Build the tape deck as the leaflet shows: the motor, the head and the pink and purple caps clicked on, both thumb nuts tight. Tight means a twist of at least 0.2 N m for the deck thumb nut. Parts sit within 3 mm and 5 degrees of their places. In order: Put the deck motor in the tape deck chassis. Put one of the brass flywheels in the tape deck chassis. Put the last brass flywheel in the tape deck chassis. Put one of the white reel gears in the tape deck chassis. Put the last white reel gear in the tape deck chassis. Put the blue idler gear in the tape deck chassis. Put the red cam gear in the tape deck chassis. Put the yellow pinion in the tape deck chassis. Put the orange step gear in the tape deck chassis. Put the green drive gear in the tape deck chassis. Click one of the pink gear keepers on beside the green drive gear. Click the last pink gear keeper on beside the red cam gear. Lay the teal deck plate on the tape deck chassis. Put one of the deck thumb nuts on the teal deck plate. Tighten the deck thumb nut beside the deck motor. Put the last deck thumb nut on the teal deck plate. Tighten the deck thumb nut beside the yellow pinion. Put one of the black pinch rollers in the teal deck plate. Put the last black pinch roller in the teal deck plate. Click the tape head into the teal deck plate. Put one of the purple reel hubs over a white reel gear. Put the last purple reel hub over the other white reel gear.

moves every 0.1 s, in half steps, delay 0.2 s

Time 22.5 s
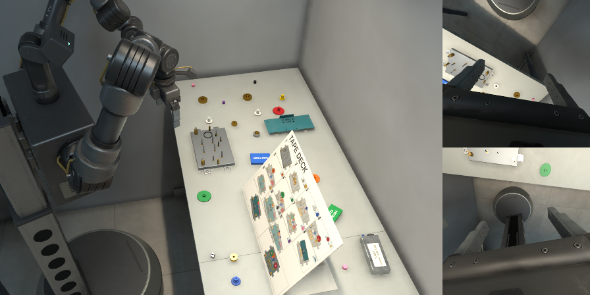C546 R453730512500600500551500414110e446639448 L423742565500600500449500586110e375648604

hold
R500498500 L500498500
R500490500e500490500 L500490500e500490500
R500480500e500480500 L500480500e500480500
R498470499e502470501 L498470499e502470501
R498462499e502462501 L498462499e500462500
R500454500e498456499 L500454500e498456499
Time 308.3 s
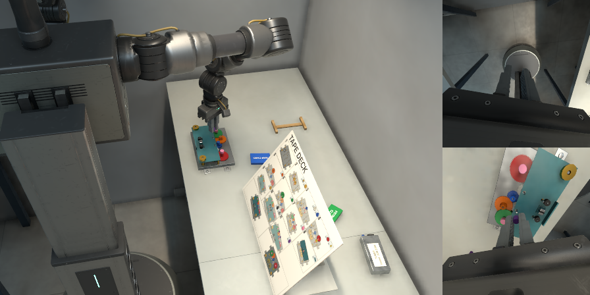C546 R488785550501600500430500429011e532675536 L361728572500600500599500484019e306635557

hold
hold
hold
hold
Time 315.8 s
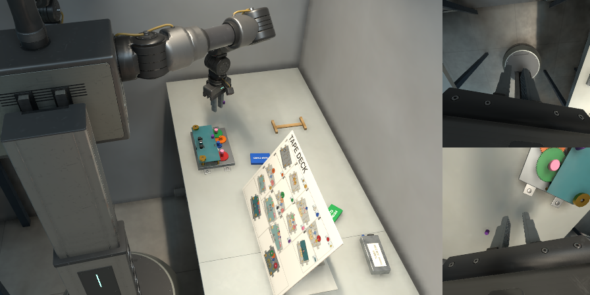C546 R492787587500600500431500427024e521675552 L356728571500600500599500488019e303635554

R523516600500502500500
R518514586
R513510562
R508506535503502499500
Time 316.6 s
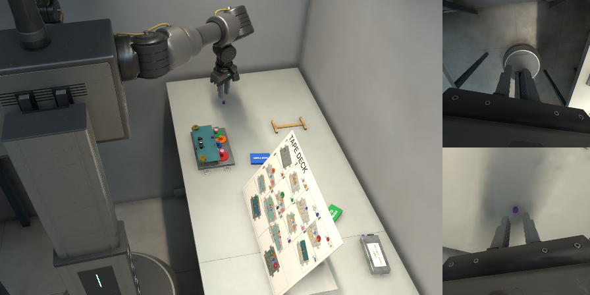C546 R498792613500600500430500429024e506682567 L357728571500600500599500488019e302635554

R500516500
R500534500
R500544500
R499542502
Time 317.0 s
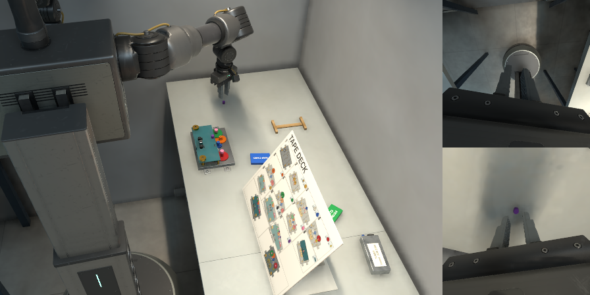C546 R498796613500600500430500429024e504684567 L356728571500600500599500488019e302635554

R500532500
R501520498
hold
R498502499
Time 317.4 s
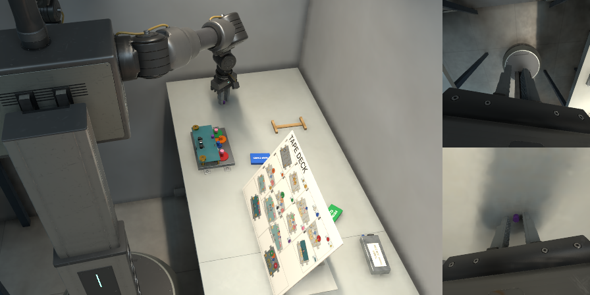C546 R498802613500600500430500429024e501689568 L357728571500600500599500488019e302635554

hold
R498500499498500499476
hold
R500498500500500500500
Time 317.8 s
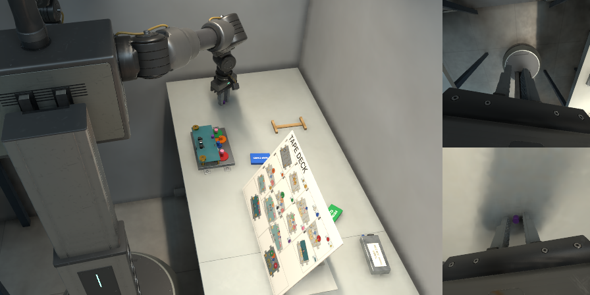C546 R498803613500600500430500429024e500690568 L357728571500600500599500488019e302635554

hold
hold
hold
hold
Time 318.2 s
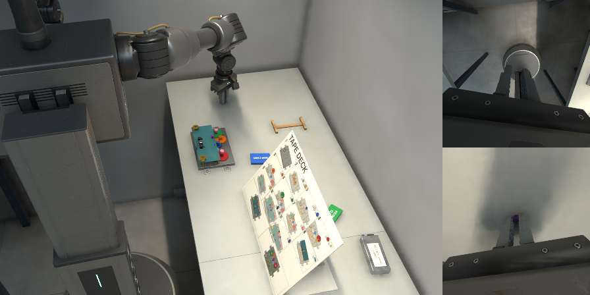C546 R498803613500600500430500429011e500690568 L357728571500600500599500488019e302635554

hold
R498474499
R498448495
R496434467
R493436432
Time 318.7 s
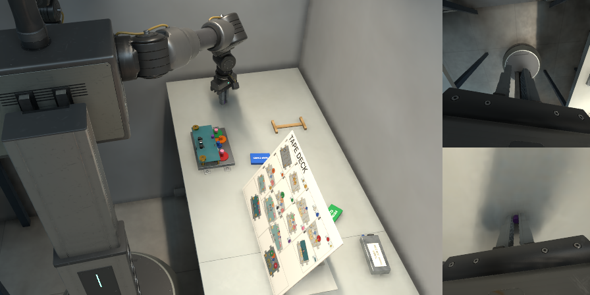C546 R498801613500600500430500429011e501688568 L357728571500600500599500488019e302635554

R489458402e574454442
R487482383
R485496375
R485498375
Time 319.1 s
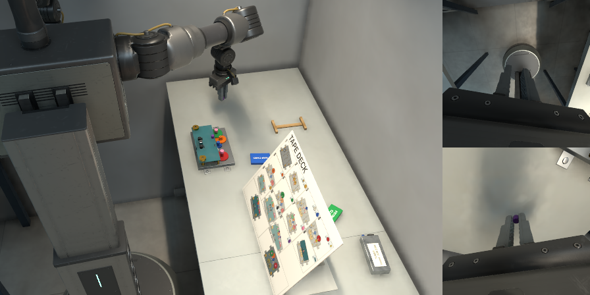C546 R496789598501600500430500429011e518677556 L357728571500600500599500488019e302635554

R485498375
R484498377
R484498377
R485498379
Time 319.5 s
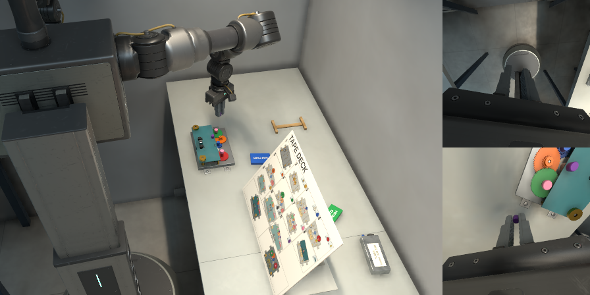C546 R494788575500600500430500429011e526675546 L357728571500600500599500488019e302635554

R487496389499498502500
R488496405
R492498434
R495500460
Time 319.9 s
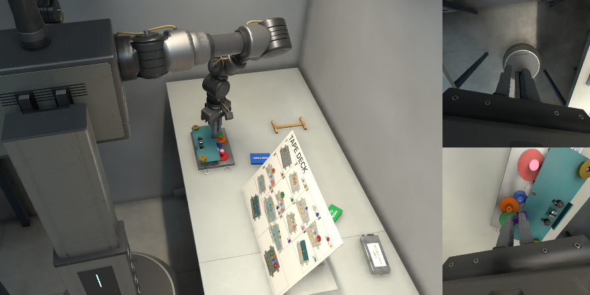C546 R490788550500600500430500429011e533675534 L357728571500600500599500488019e302635554

R497500483
hold
R500500500
hold
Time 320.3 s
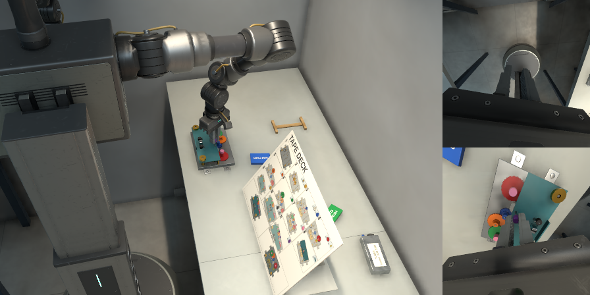C546 R489787540500600500430500428011e534674530 L357728571500600500599500488019e302635554

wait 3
R500500500
hold
hold
R500504500
R500506500
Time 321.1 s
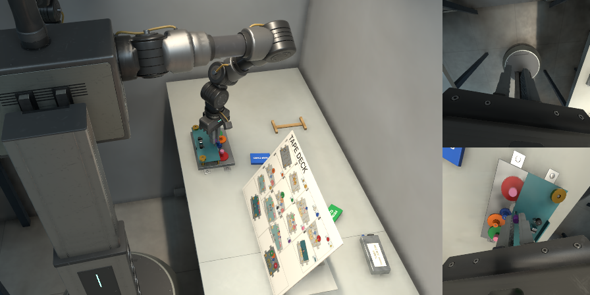C546 R489787540500600500430499428011e534674530 L357728571500600500599500488019e302635554

R500510500
R500514500
R500514500
R500510500
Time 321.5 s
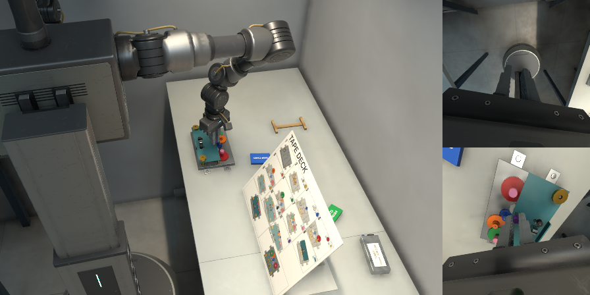C546 R489790540500600500430499428011e534675531 L357728571500600500599500488019e302635554

R498506499
R499506497
hold
hold
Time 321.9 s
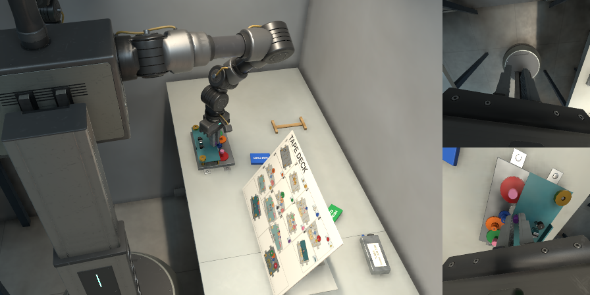C546 R489791540500600500430500428011e533676532 L357728571500600500599500488019e302635554

R500500500
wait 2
R500506500
R500514500
R500516500
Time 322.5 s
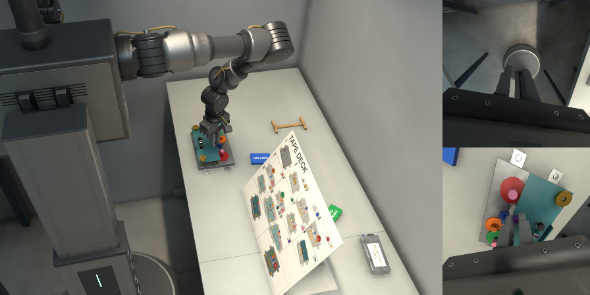C546 R489792540500600500430499428011e533677533 L357728571500600500599500488019e302635554

R500520500
R500524500500500500500
R500526500
hold
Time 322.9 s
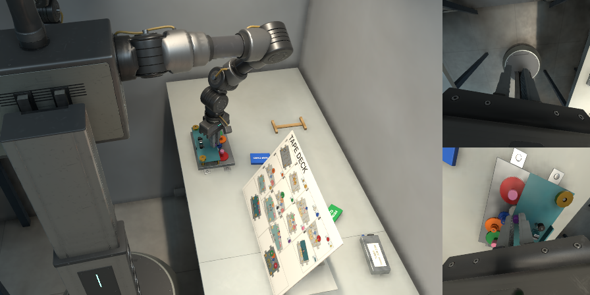C546 R489792540501600500430501428011e533677533 L356728570500600500599500488019e302635554

hold
hold
hold
hold
R501514498
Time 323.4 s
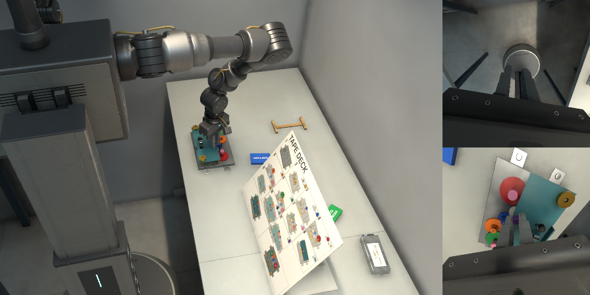C546 R489793540501600500430501428011e533678533 L356728571500600500599500488019e303635554

R501506498
R501500498
R501494498
hold
hold
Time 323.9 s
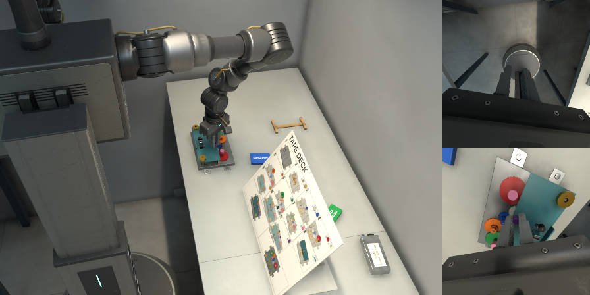C546 R489793540500600500430500428011e533677533 L357728571500600500599500488019e302635554

hold
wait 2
R501496498
R501500498500500500510
R501500498500500500508
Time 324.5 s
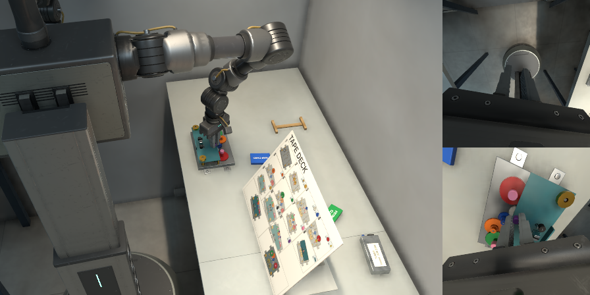C546 R489793540500600500430500428011e533677533 L357728571500600500599500488019e302635554

hold
hold
hold
hold
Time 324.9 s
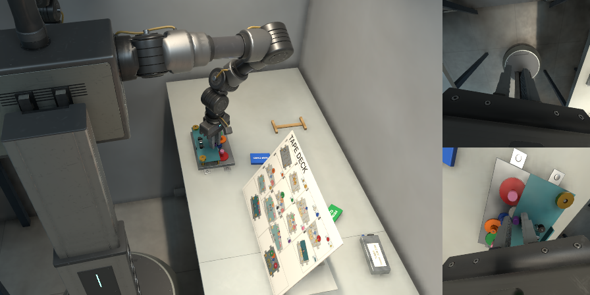C546 R489793540500600500430500428019e533677533 L356728571500600500599500488019e302635554

hold
R498476499
R502450501500500500540
R512420503500500500540
R521406503500500500540
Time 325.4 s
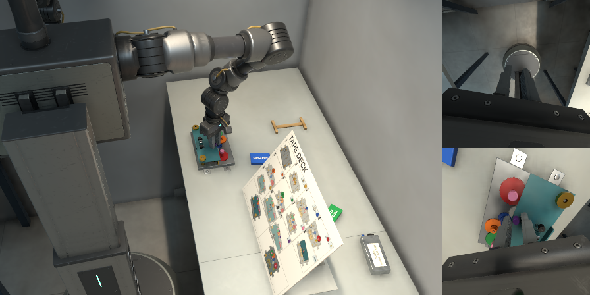C546 R489790540500600500430500428019e534675530 L357728571500600500599500488019e302635554

R527408504
R529424505
R522448504
R514468502
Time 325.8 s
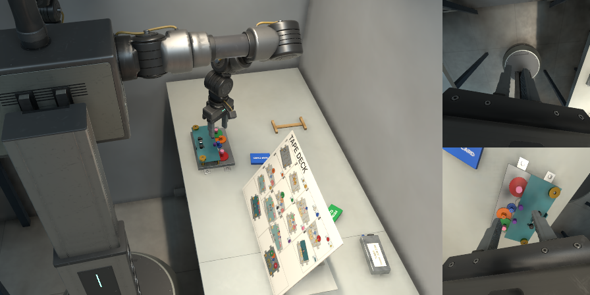C546 R494771541500600500430500428060e540665517 L357728571500600500599500488019e302635554

R508486502
hold
hold
hold
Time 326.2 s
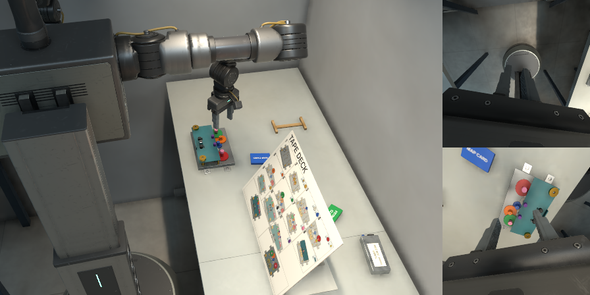C546 R497766542500600500430500428060e540664513 L357728571500600500599500488019e302635554

hold
hold
hold
hold
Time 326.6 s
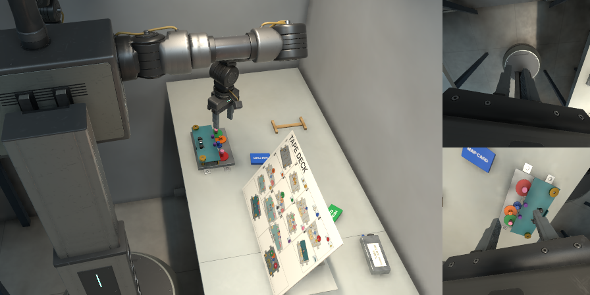C546 R497766542500600500430500428060e540664513 L357728571500600500599500488019e302635554

hold
hold
hold
hold
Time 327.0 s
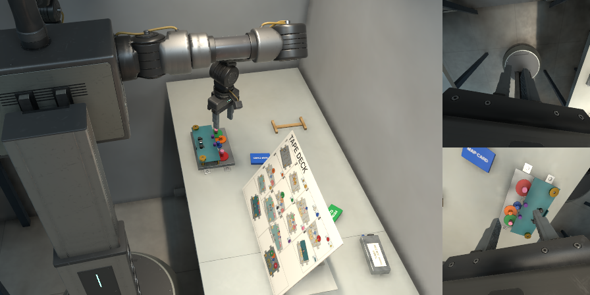C546 R497766542500600500430500428060e540664513 L357728571500600500599500488019e302635554

done
